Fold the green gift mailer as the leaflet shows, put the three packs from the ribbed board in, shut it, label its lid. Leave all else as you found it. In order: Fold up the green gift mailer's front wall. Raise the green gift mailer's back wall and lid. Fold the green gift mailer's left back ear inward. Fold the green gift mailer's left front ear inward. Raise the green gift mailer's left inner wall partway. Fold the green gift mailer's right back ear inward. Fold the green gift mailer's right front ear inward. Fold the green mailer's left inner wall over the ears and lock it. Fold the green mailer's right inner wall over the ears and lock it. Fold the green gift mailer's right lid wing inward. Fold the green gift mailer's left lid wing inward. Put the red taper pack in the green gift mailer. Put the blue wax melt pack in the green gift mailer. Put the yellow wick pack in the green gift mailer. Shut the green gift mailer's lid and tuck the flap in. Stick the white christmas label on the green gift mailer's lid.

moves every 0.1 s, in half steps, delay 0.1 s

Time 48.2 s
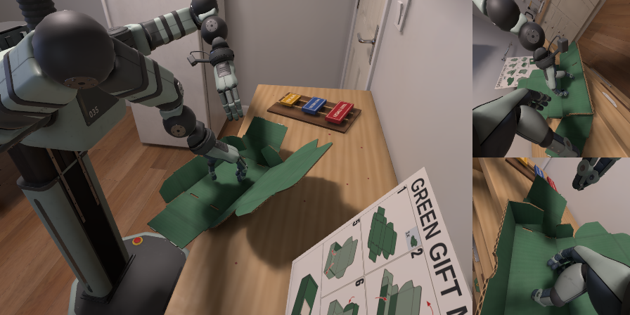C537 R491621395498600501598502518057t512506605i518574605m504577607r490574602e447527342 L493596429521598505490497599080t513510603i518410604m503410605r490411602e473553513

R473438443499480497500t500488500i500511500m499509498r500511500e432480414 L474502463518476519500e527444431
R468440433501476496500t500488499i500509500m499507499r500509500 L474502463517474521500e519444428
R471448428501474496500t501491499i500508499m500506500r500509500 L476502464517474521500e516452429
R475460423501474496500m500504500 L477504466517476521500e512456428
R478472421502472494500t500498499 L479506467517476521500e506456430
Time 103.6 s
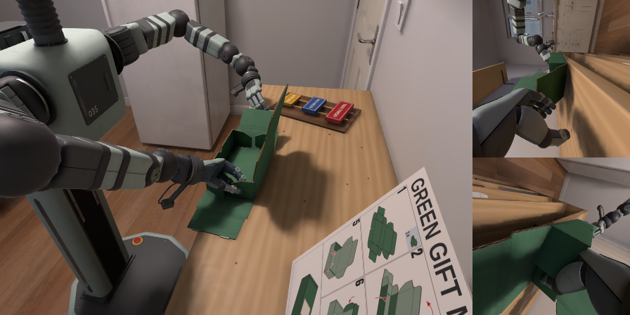C537 R499623381582552476519516597000t513533604i517543606m502541604r490539602e437548315 L519620465553571454527538589040t513487604i518435605m504435605r490434602e445565539

hold
L499498497
hold
L500498493
hold
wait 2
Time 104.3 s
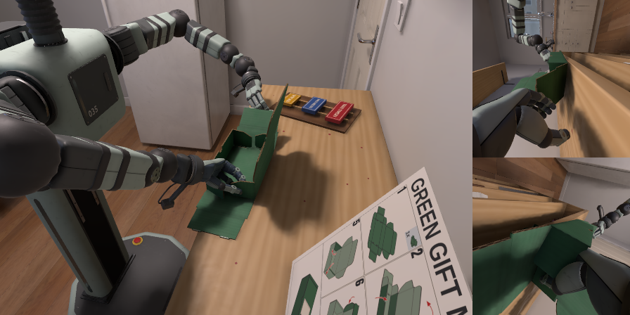C537 R499623381582552476519516597000t513533604i517543606m502541604r490539602e437548315 L519620464553571454527538589040t513487604i518435605m504435605r490434602e446565539

L498488477500502500500
L497478455500504500500
L496472442500504500500
L495474443500504500500
L491474446
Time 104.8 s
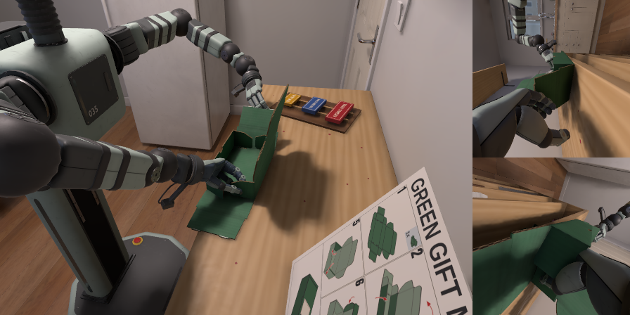C537 R498623381582552475519516597000t514533604i517543606m502541604r490538602e437548315 L519615456552571452529538588040t513487604i518435605m504435605r490434602e450563537

L488474446503502499500m500499501
L484472448509502501500
L481468449516504501500
L484470448520510499500
L488476449522516496500
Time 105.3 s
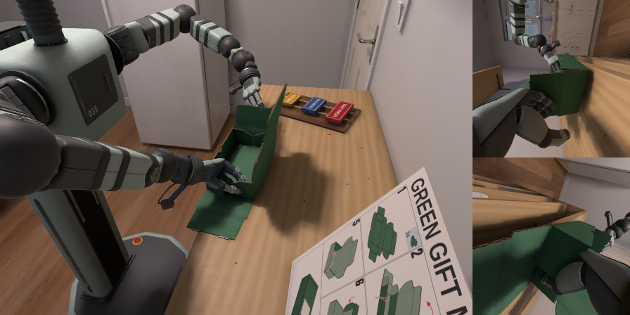C537 R498623381582552476519516597000t514533604i517543606m502540603r491538601e437548315 L515608442550575456532531590040t513488604i518435605m504434606r490434602e455558532

L492488451519518493500
L493500452514516490500e536488468
Rm502494496r500498499 L491514453509506482500e528498473
Rr500497498 L486524452507496476500i500497501m499498500e522504478
R499512497497500498500 L485532458509488475500i501492502e519506482
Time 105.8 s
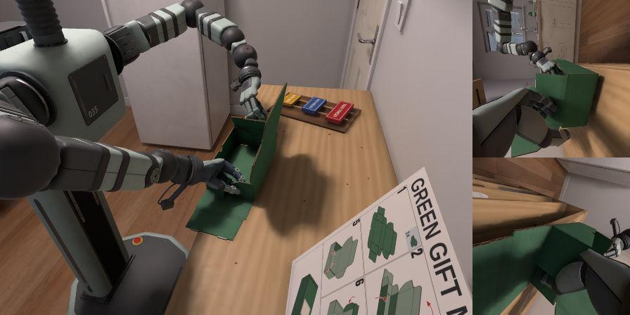C537 R498623381582552475519516597000t514533604i517543606m502540603r490537601e437548315 L514608431554575461543515589037t513488604i517442604m504434606r490434602e463555525

R498510496497502498500 L488538468512484479500i501490502m500500499
R499510494498504496500 L495538482512484486500i501490501
R501508496499504497500 L499536494509488494500i501492501
Rm501492495r501495498 L500534500507492497500i501495500
L499530502t500498500i501500500m500501500r500502500
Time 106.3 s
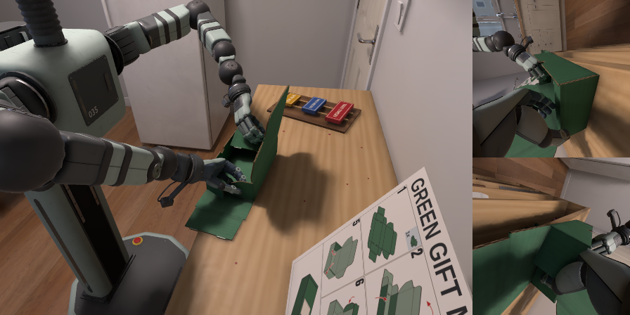C537 R498623381580553472523517596000t514533604i517543606m503541604r490538601e438547317 L513616426567569474534502594042t513488604i517431606m503434605r490434602e467556522

L501522503503500499500t500495500i500502499m500504500r500505500
Rr502494497 L503514502503502499500i500498500
L503512502506502499500t500495500m500504501r500505500
R501510496499500497500 L502512504506504499500t500496500m500504500r500505500
L504510505506504499500t500496500m500499500r500505500
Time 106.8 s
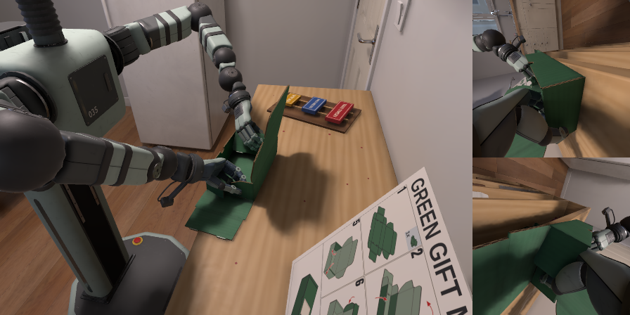C537 R499623381581552472522516596000t514533604i517543606m506541604r489538602e438547317 L513621427568569476534499594037t513483605i517428606m503437605r490439602e468557521

Rm499491494 L504510505506504499500t500496500i500499500r500505500
L504508505t500496500r500505500
L504508505504504498500t499496500i500499500r500505500
Rm501493496r502493496 L504508505506504499500t499496500i500499500m501500500r500505500
L504508505506504499500t500496500r500501500
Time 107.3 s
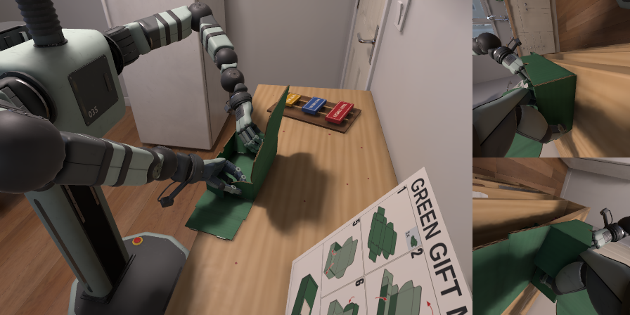C537 R499623381581552472523516596000t514533604i517543606m502541603r489538602e438547317 L514622428568569476538495592033t513477605i517427606m503436605r490445603e468557520

L504504505506502499500r500500499
L504502505503502499500t500496500i500499500
L505500503503502499500t500496500
Lt500496500i500499500m499500500
R501508496 L502498504503500499500t500496500i500499500r500501500
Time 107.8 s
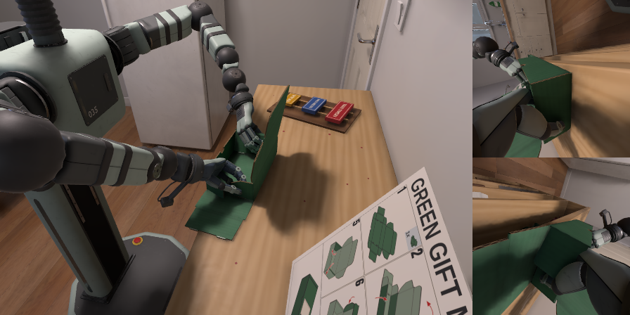C537 R499623381581552472522516596000t514533604i517543606m502541603r488537602e439547317 L515622428568569476541492591029t513472605i517425606m504434605r489444602e469556520

Rm502494496r504492495 L504498505t500496500i500499500r501500500
L504498505502500501500t500496500i500499500
L503498502502500501500t500500499m501501500r500493500
L503498502t501486494i500509500m501506499r500492500
Lt503473485i500519499m501511497
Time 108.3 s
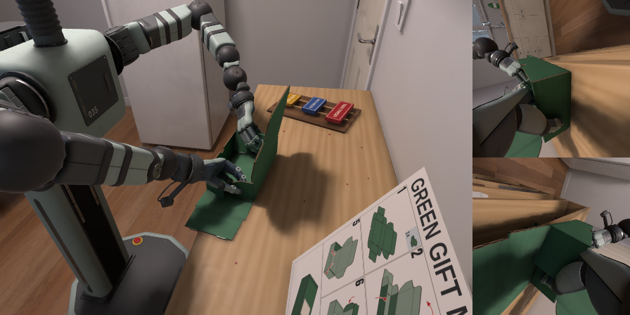C537 R499623381581552472522516596000t514533604i517543606m502541603r488537602e439547317 L515622429568570476541491591027t513468604i517424606m503433605r490440602e469555520

Lt505465477i500525497m500514496r500496500
Lt504476486i500514499m500510498r500498500
Lt504477487i500514498m500511497r500505499
Lt504474485i500516498m501512497
Lt505471481i500518497m501513496r500506499
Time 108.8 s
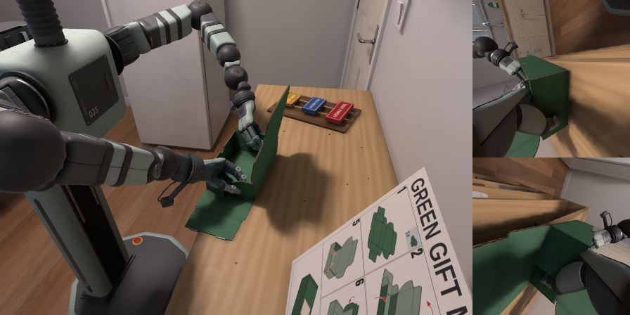C537 R499623381581552472522516596000t514533604i517543606m502541603r489537601e438547317 L516622429568570476541491591015t513462602i517432606m503436605r490437602e468555520

L495496497r500497500
L496494495t505470480i499518496m500514496r500502500
Lt505471480m500513496r500504500
L496492492t505474483m500513497r500505499
Lt505473483i500512497r500505499
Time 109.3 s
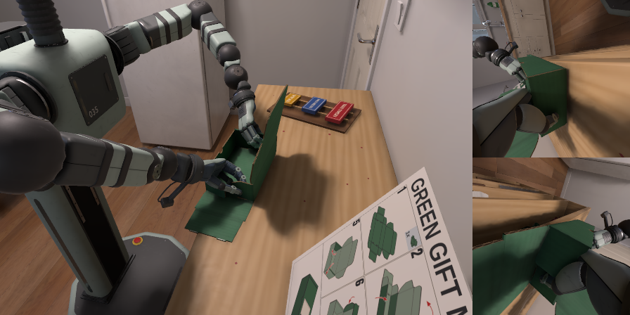C537 R499623381581552472522516596000t514533604i517543606m502541603r489536601e438547316 L516622430568570477541490591003t513456600i517440605m504441604r490441602e468555520

L496496495
Lt505473481
Lm500513495r500503500
hold
Rt503535478m502494497r503492495
L496498495499502497500t505475484i500510498m500510497r501500500
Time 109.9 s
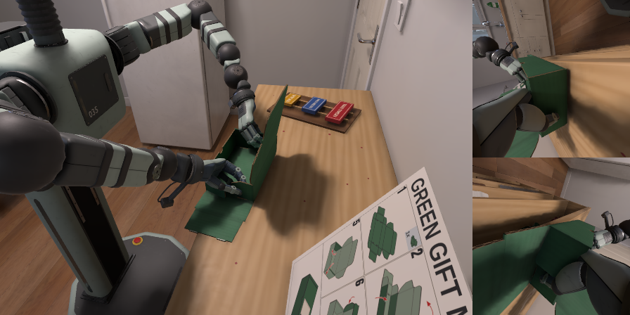C537 R499623381581552472523516596000t514533604i517543606m503541603r489536601e438547316 L516621430568570477541490591003t513456602i517440605m503441605r489442602e468555520

L496506495499502494500t504482490i500505499m500508498r500499500
Rm500492496r501495497 L496514495496500492500t503487493i500502499m500506498
Rm500492495r500496497 L496520495495500489500t502490496i500501500m500507498r500501499
L494522494495500489500t501492497i500499500m500506498r500501500
L495528497497500491500t502494497i500498500
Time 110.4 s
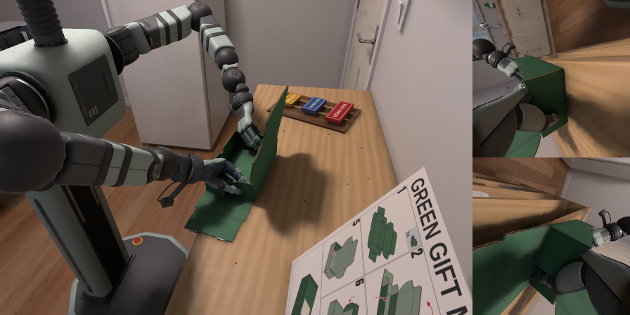C537 R499623381581551472523517596000t514533604i517543606m502540603r490537601e438547317 L516623429572564475540490591005t513459603i518439605m503442605r490441602e468557521

Rm502495497r502493496 L497532498498502489500t501491495i500499500m500502499
L496530499t501491496i500499500r500499500
Lt501491496i500499500
Rm501493496r500496497 Lm500501500
Rm500492495r499497498 Lt501492497
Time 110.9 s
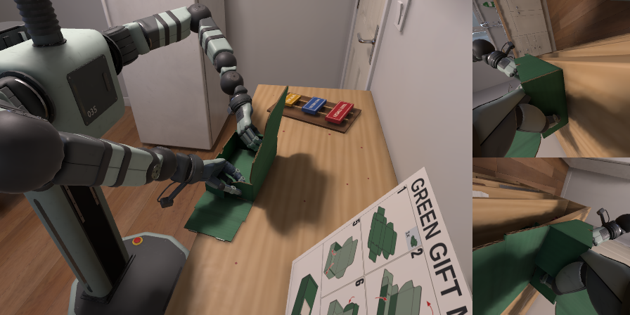C537 R498623381581551472523516596000t514533604i517543606m504541604r492538601e439547317 L516623429574563474540491591008t513460603i518437605m503442604r490441602e468558521

Li500499500
Rt504535478m499490494r500496497 Lr500501500
Rm498489492r501494497
Lt501492497
Rm500492495r502493496
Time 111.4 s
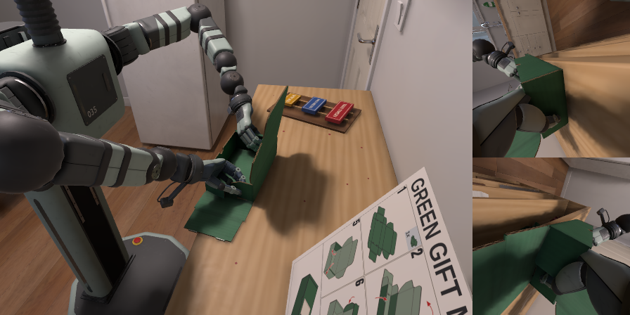C537 R498623381581552472523516596000t514533604i517543606m503540603r490537601e439547317 L516623429573563474540491591008t513460603i518436605m503442605r490441602e468558521

Rm501494496r502493496 Lr500499500
Rt502527485i498480490m500495497r502494497 Lt501489495i500502500m500502499
R499506497502500504500t500510497i499493498m499498499r500498499 Lt503477487i500509498m500506498r500501500
R499502494503502509500t500499500i500501500m499500500r499500500 Lt506467477i499517496m500510496r500503499
R500500493505502511500r499501500
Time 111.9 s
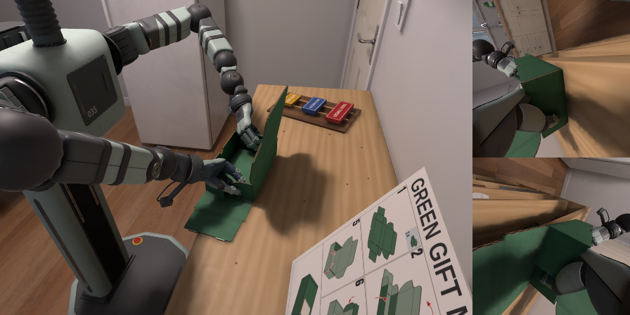C537 R498623380579555472523516596000t514531604i517543606m503541604r490538601e438545317 L516623429573563474540491591004t513459603i518441604m503442604r490442602e468558521

R500498493505504511500t500500499i500501500m500501499 Lt505466477i500514496m501511496r500505499
R500494493504504512500t500501499i500502500r500502500
R497492493506506513500i500506501m500502500
R487486498512508511500t500498500i500509500m500506501r499507501
R473480504518510509500t499493500i500516499m500510502r499512501
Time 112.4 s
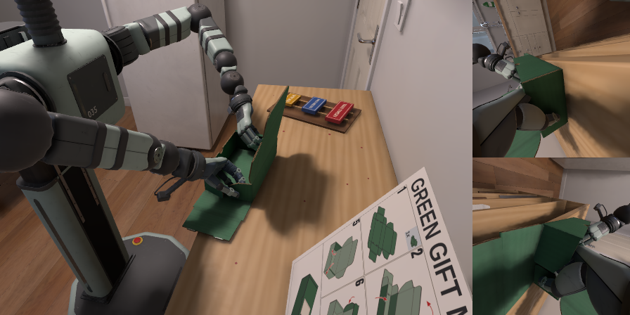C537 R496621379571564472526513596003t514529604i517546606m503544603r490541602e436540318 L516623429573563474540491591003t513458603i518441604m504442604r489443602e468558521

R464480510516510508500t499489500i500513499m500513502r500519500
R464486517510508507500t499488500i500512499m500514501r500517500 L496528502
R480494530505504503500t499489500i500510500m500513500r501510500 L496528502
R498498539t499489500i500510500m500512500r500511500
R512500547t500493500r500508500e539492546
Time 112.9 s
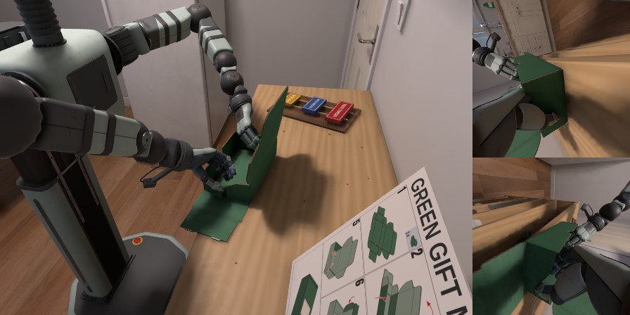C537 R490618385567570473531506595037t512514604i517564605m503563605r490561602e437536321 L515623428574562474540491591003t513458603i518441604m504442604r489443602e468558521

R514496543t500496500 Lt504473484i499510498m500509498r500503499
R503474514 L496526502t501490495i500504499m500503499r500501500
R488448482m500501500 L496522502t500501500i500499500m500499500r500499500
R476444460505500503500t500497500i500504500m500505500r500504500 L496520502
R470458448511500509500t500493500i500507500m500508500r500508500 L496514502i500499500m500499500r500499500
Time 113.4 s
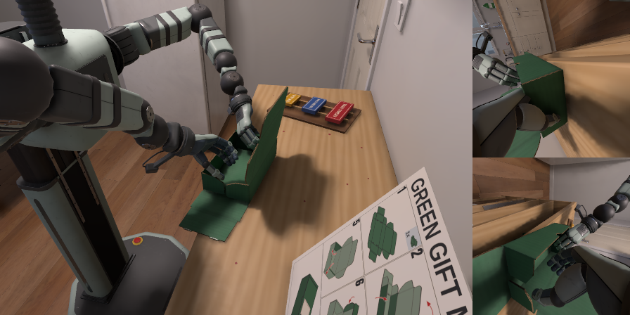C537 R489610386566570474531505595046t512509604i517568605m503568605r489568602e434529322 L515623428574562474540491591007t513460604i518440604m504441605r489442602e468558521

R467478437518502517500t500490500i500510500m500511500r500511500 L497498505t500500499i500499500m500499500r500498500
R463492429524502521500t500489500i500511500m500511500r500512500 L495480504t500502499i500497500m500497500r500497500
R460502430529502522500t500488500i500511500m500511500r500510500 L493466500501500496500t500510500i500492501m500493500r500493500
R460506434528502519500t501489499i500509500m500511500r500508500 L492458494500500500500t500521500i500489501m500490500r500491500
R463512444528502512500i500507499m500509500r500508500 L488466489501500510500t500524501i500487501m500488500r500489500
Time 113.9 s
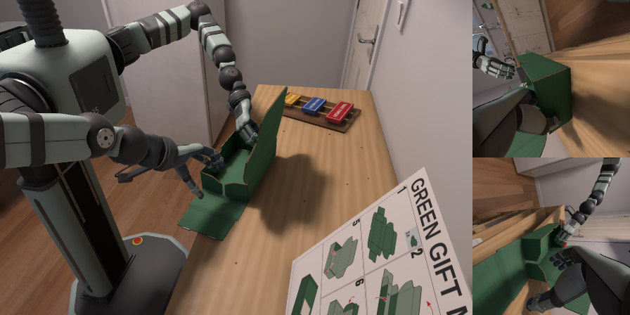C537 R479608370552585490533490594079t512493604i517585605m503584605r489584602e406539302 L514618429574562474540489591022t513469603i518433605m504434605r489436602e466555522

R467518456530504506500 L487476484504498519500t500522501i500487500m500488500r500488500
R472524469531506497500 L487484477508498527500t500517501i500488500m500488500r500488500
R474528478531506490500t500499500 L486488471508498532500t500514500i500491500m500488500r500489500
R475530488530508484500 L481492471508498534500t500512500i500491499m500490500r500491500
R477532494531508480500 L480494469510498536500i500495499m500495500
